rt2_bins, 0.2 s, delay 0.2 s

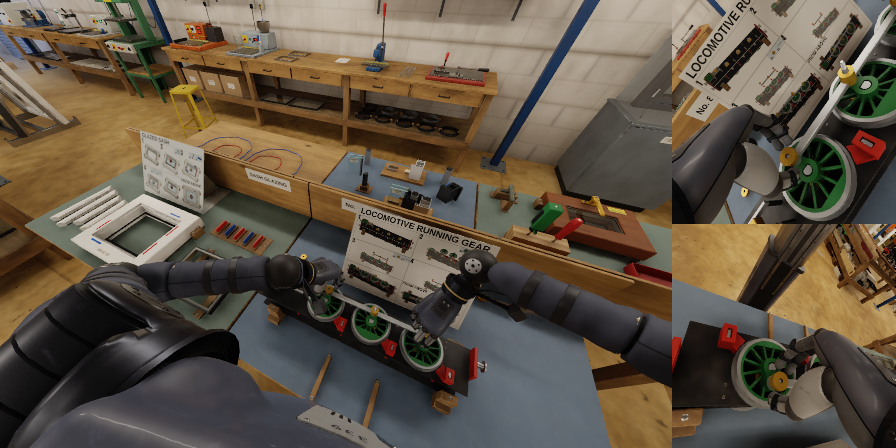R 384 -93 159, 1 1 -100, -92 39 -1, 31, tips 14 24 125, 24 69 126, 6 70 126, -10 41 66, -22 39 59. L 377 188 160, 0 0 -100, -92 40 0, 30, tips 15 -24 124, 23 -69 125, 6 -70 125, -10 -40 66, -22 -39 59. Base. Camera 121 36 770, 60 30 -74, 45 -89 0

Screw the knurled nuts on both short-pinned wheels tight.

0 128 128 128 128 128 203 173 128 128 128 128 128 128 128 128 128 128 128 128 128 128 128 128 128 128 127 127 204 175 128 128 128 128 128 128 128 128 128 128 128 128 128 128 128 128 128 128
